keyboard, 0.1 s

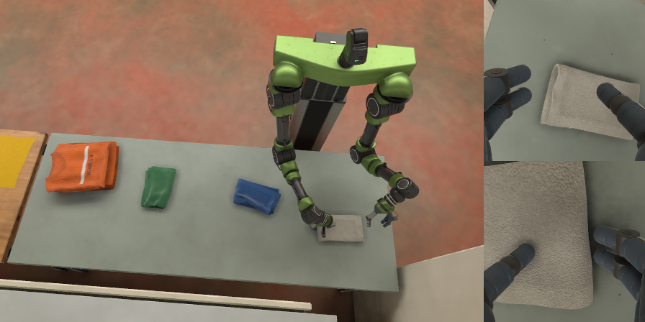R 452 1774 405, 12 99 -3, -99 13 1, 54, tips 0 -36 145, 12 35 147, -12 35 147. L 669 1581 376, -5 88 -47, -99 -12 -12, 60, tips 0 39 146, 12 -38 146, -12 -38 146. Base. Camera 2599, 1 91 40, 100 -2 0

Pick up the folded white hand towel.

R> x7 thumb 0 -3 1 index 0 1 1 middle 0 1 1
